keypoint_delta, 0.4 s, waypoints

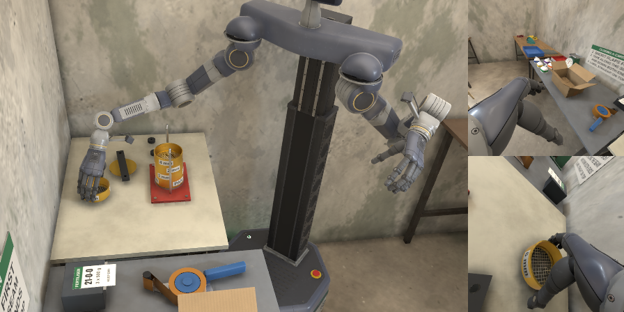R -415 1105 1280, -14 99 -3, -3 -3 -100, 96, tips 15 -22 118, 21 114 120, 4 114 121, -13 114 117, -28 110 98. L 446 752 993, -69 71 -12, -5 11 99, 96, tips 15 12 123, 21 -106 124, 4 -106 125, -13 -107 122, -28 -104 102. Base. Camera 1132, 4 59 81, 100 -7 0

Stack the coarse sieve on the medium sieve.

R494499501515501499511501499t500501500i500500500m500501500r500500501l499503498 L500500500500500500499500500t500500500i500500500 B500500500
